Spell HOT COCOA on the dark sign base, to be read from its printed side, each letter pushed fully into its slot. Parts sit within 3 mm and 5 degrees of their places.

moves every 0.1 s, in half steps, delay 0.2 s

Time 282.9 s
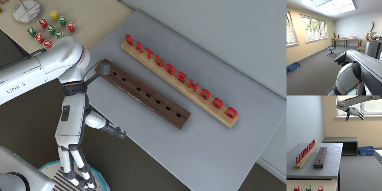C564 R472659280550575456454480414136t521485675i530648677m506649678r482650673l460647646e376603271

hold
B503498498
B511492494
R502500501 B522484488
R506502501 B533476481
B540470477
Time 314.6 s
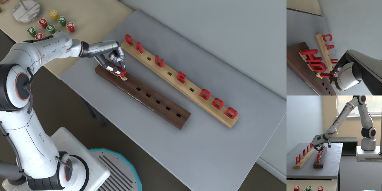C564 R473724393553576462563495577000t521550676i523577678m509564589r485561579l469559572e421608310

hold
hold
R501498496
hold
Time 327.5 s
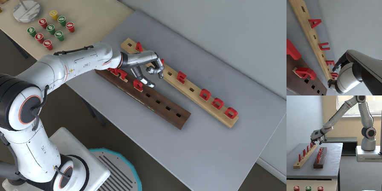C564 R516720375552576460566495575018t521539677i522595678m509561600r486558592l469556582e431605299

R599498482501502498500m500500503l501499501
R599498482m500501503
R599498482503500499500
R598500480503500499500
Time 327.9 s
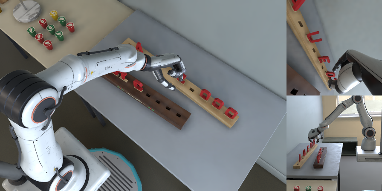C564 R538720371550576459567495574017t521539677i522595678m509561603r486557594l470556584e439607302

R595502481503502497500
R588504483
R565512487
R542520492
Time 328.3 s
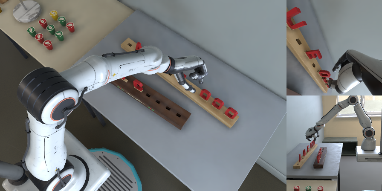C564 R559720367549576458569495573018t521539677i522595678m509562605r486557594l470555584e449611305

R519516496
R505506498501500498500
hold
hold
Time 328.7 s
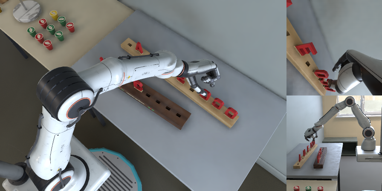C564 R570724365550576459569495572018t521539677i522595678m509562605r486557594l470555584e455614308

hold
R500498500
R500504500t500505500i500496500
R497514501
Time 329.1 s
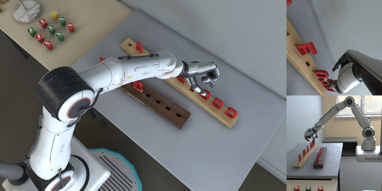C564 R570724365550576459569494572018t521539677i522595678m509562605r486557594l470555584e455614308

R497522503t500505500i500496500
R497526501t500504500i500496500
R498522499t500504500i500496500
R499514497t500504500i500495500
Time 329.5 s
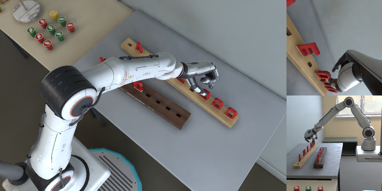C564 R570728366550576459569494572009t521545677i522590678m509562605r486557594l470555584e457616310

R499506497t500504500i500495500
Rt500504500i500495500
Rt500504500i501495500
Rt500504500i501495500
